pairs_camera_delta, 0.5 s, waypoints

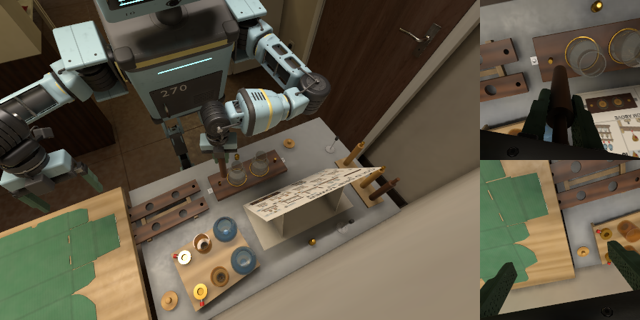R -406 88 531, 7 65 76, 90 -36 23, 110. L -64 -2 764, 1 52 85, 100 -4 1, 25. Base. Camera 1604, 0 -52 -86

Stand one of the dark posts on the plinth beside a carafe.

R: position x=+0 y=+0 z=+0 | L: position x=-4 y=+25 z=+40 rotation rx=-0.2 ry=+0.6 rz=+1.8 grip=-25
